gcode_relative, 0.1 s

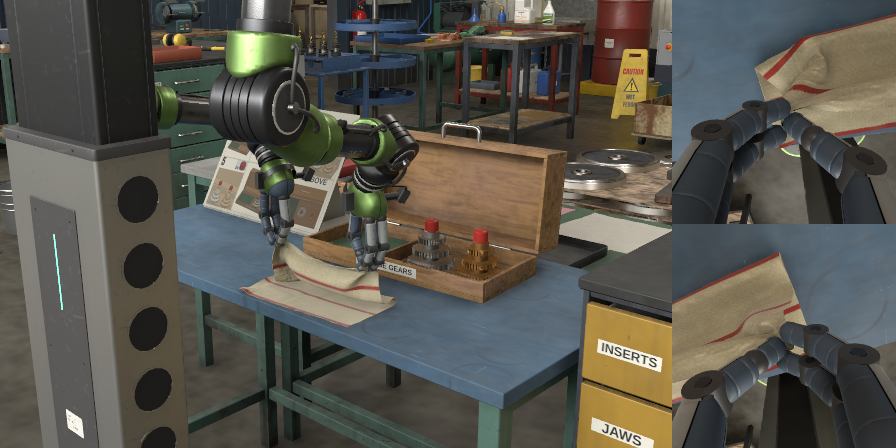R 343 -110 96, 0 0 -100, -25 -97 0, 0, tips 0 -7 146, 12 6 148, -12 0 145. L 343 119 96, 1 0 -100, -26 -96 0, 0, tips 0 8 146, 12 -4 148, -12 -4 147. Base. Camera -733 -1085 600, 69 67 -29, 69 -72 -1

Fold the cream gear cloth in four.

T1 G91 G1 X-3.6 Y-0.7 Z-1.1
T2 G91 G1 X-2.7 Y0.8 Z-2.1 A0.0 B-0.2 C-6.0 S0.0
